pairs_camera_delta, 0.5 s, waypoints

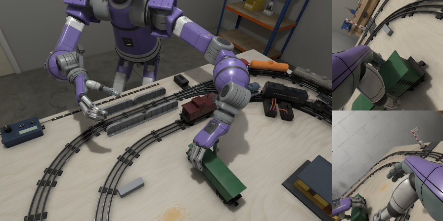R -176 -23 663, 90 42 10, -23 66 -71, 82, tips 15 -2 124, 21 95 125, 4 96 125, -12 96 122. L 129 156 691, 11 88 45, 86 -32 41, 62, tips 15 -9 124, 21 -86 125, 4 -86 125, -12 -88 122. Camera 642, 7 -71 -70

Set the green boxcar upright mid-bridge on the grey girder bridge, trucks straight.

R: position x=+45 y=+52 z=+8 rotation rx=-0.2 ry=-6.3 rz=+10.6 grip=-1 thumb thumb_x=+0 thumb_y=+0 thumb_z=+0 index index_x=+0 index_y=-1 index_z=+0 middle middle_x=+0 middle_y=+0 middle_z=+0 ring ring_x=+0 ring_y=+0 ring_z=+0 | L: position x=+0 y=+2 z=+2 rotation rx=-0.1 ry=+0.0 rz=+0.0 grip=-16 thumb thumb_x=+0 thumb_y=-8 thumb_z=+0 index index_x=+0 index_y=+7 index_z=+1 middle middle_x=+0 middle_y=+9 middle_z=+0 ring ring_x=+0 ring_y=+9 ring_z=+0
